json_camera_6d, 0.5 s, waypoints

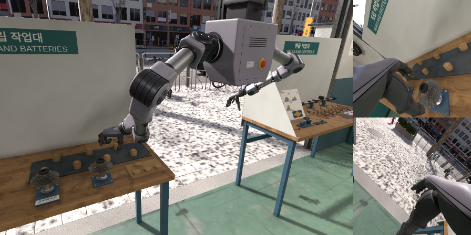R 444 -80 1683, -3 94 33, -62 -27 74, 96, tips 15 -12 123, 26 105 124, 5 106 125, -16 106 122, -40 102 103. L -315 140 1019, -32 89 33, 86 42 -28, 75, tips 15 -2 124, 25 -92 125, 5 -92 125, -11 -40 66, -27 -38 59. Base. Camera 666, 3 -94 -33
{"right": {"position": [0.444, -0.080, 1.683], "rotation": [-0.787, 0.182, -0.589, -0.616, -0.274, 0.739], "gripper": 0.096, "thumb": [0.015, -0.012, 0.123], "index": [0.026, 0.105, 0.124], "middle": [0.005, 0.106, 0.125], "ring": [-0.016, 0.106, 0.122], "little": [-0.040, 0.102, 0.103]}, "left": {"position": [-0.315, 0.140, 1.019], "rotation": [0.388, -0.197, 0.900, 0.863, 0.420, -0.280], "gripper": 0.075, "thumb": [0.015, -0.002, 0.124], "index": [0.025, -0.092, 0.125], "middle": [0.005, -0.092, 0.125], "ring": [-0.011, -0.040, 0.066], "little": [-0.027, -0.038, 0.059]}, "base": [0.000, 0.000, 0.000]}

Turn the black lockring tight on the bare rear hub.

{"right": {"position": [0.444, -0.080, 1.683], "rotation": [-0.787, 0.182, -0.589, -0.616, -0.274, 0.739], "gripper": 0.096, "thumb": [0.015, -0.012, 0.123], "index": [0.026, 0.105, 0.124], "middle": [0.005, 0.106, 0.125], "ring": [-0.016, 0.106, 0.122], "little": [-0.040, 0.102, 0.103]}, "left": {"position": [-0.282, 0.115, 1.000], "rotation": [0.107, -0.291, 0.951, 0.846, 0.529, 0.067], "gripper": 0.075, "thumb": [0.015, -0.002, 0.124], "index": [0.025, -0.092, 0.125], "middle": [0.005, -0.092, 0.125], "ring": [-0.012, -0.040, 0.066], "little": [-0.027, -0.038, 0.059]}, "base": [0.000, 0.000, 0.000]}
